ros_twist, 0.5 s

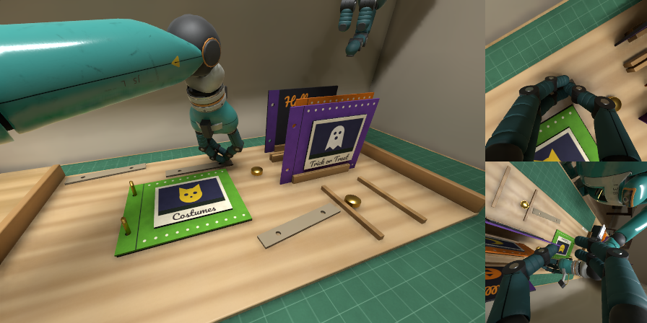R 466 -291 262, -42 57 -70, -41 57 71, 26, tips 0 -22 145, 12 21 146, -12 21 146. L 585 -115 32, 35 -22 -91, -54 -84 0, 0, tips 0 5 145, 12 -3 146, -12 -2 145. Base. Head -19 30. Camera 193 -28 245, 82 -28 -50, -32 -95 0

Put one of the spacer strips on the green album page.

right_twist: {linear: {x: 0.000, y: 0.000, z: 0.000}, angular: {x: 0.00, y: 0.00, z: 0.00}}
right_gripper: {position: 0.026}
right_thumb: {thumb_x: 0.000, thumb_y: 0.000, thumb_z: 0.000}
right_index: {index_x: 0.000, index_y: 0.000, index_z: 0.000}
right_middle: {middle_x: 0.000, middle_y: 0.000, middle_z: 0.000}
left_twist: {linear: {x: 0.037, y: -0.057, z: 0.001}, angular: {x: 0.00, y: 0.00, z: 0.00}}
left_gripper: {position: 0.000}
left_thumb: {thumb_x: 0.000, thumb_y: 0.000, thumb_z: 0.000}
left_index: {index_x: 0.000, index_y: 0.000, index_z: 0.000}
left_middle: {middle_x: 0.000, middle_y: -0.002, middle_z: 0.002}
cmd_vel: {linear: {x: 0.000, y: 0.000}, angular: {z: 0.000}}
head: {pan: 0.00, tilt: 0.00}
